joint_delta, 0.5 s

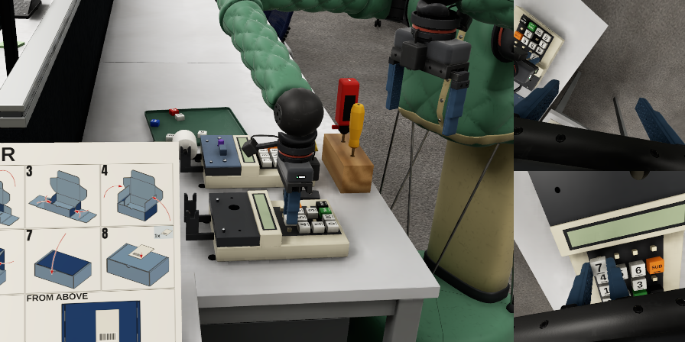R joints 98 3 -107 82 -80 74 101, 765 230 75, 0 0 -100, -42 -91 0, 21. L joints 110 67 -91 103 -79 105 -142, 715 466 354, 0 0 -100, 0 100 0, 110. Torso joints 523. Base. Camera 1479 1145 711, -51 -74 -43, -84 55 5

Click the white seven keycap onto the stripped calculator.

R486497491495489489500479 B500500500
